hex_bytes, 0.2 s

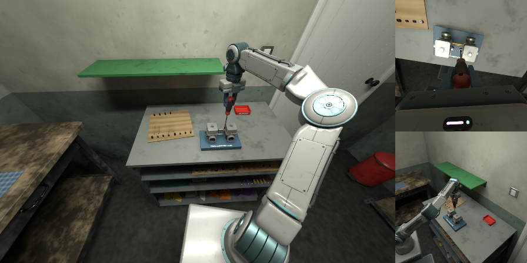R 160 382 566, 2 100 -5, 95 0 32, 31. Camera 672, 0 72 69, 100 0 0

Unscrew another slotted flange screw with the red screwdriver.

7F08157C782D813AEDCB6
